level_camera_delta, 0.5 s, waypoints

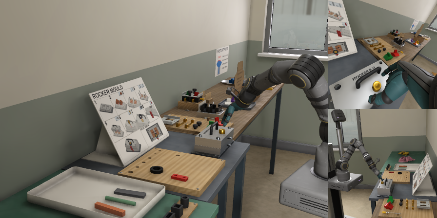R 260 458 1581, -46 88 -11, 3 14 99, 38, tips 12 5 104, 13 74 106, 5 37 62. Base. Camera 557, 1 25 97, 100 -2 0

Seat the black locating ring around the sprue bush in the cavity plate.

R402468394480462542499t500500500i500500500m500500500 B500500500
